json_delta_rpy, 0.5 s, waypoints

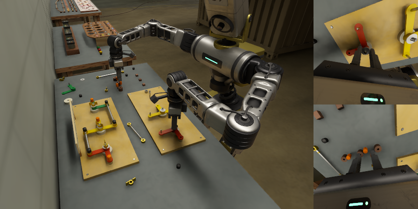R 375 -435 921, 0 0 -100, 23 97 0, 29. L 333 60 915, 1 0 -100, -61 -79 0, 24. Base. Camera 738 610 1496, -41 -71 -58, -86 51 -1

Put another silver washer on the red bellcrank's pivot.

{"right": {"rotation": {"roll": 0.1, "pitch": -0.1, "yaw": 0.1}}, "left": {"position": {"x": 0.0, "y": -0.1, "z": -0.7}, "rotation": {"roll": 0.4, "pitch": -0.1, "yaw": -0.5}, "grip": 0.31}, "base": {"forward": -0.6, "left": 0.0, "turn_left": 0.0}}
